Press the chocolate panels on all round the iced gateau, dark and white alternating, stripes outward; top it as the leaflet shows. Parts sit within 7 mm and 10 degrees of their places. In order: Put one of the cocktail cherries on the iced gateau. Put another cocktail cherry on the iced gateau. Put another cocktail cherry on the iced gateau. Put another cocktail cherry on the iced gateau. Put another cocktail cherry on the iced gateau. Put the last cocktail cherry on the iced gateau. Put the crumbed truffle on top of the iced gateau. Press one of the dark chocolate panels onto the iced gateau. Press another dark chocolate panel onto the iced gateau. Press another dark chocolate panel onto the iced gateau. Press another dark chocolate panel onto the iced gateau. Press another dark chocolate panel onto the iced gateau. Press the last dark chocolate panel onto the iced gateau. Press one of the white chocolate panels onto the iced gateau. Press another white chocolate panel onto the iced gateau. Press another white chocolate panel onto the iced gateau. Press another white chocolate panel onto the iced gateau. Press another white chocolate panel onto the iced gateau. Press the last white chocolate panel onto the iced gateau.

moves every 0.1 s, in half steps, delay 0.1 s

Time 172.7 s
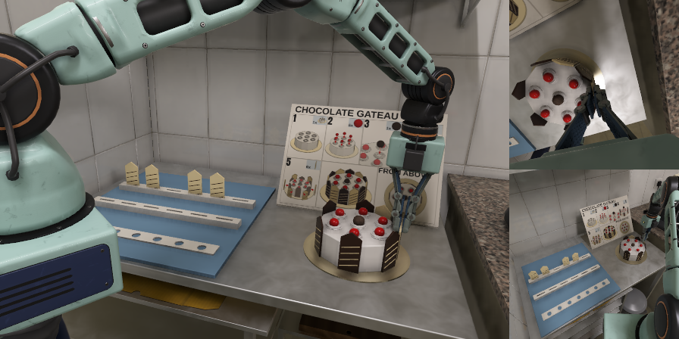C519 R577591423498600501591502458004e508482389

hold
hold
hold
R500466500
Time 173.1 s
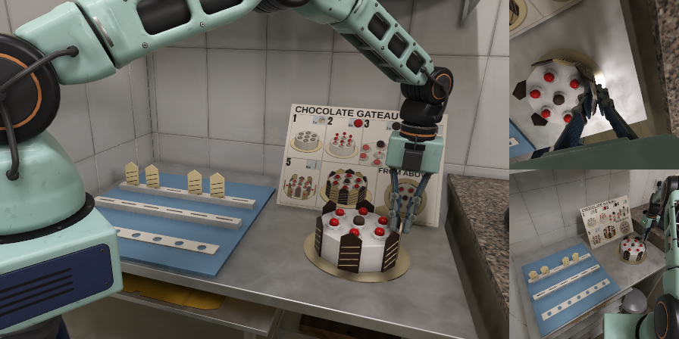C519 R577591423498600501591502458012e508482389

R493434505500504500500
R457430528500518500500
R417452554500534502500
R397472570498542500500
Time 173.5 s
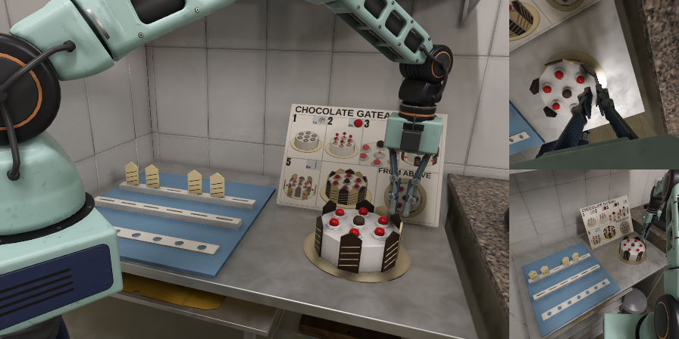C519 R574581425498600501588503453012e503474389

R393486571498544500500
R391496571500544500500
R389498572500546502500
R389498572500546502500
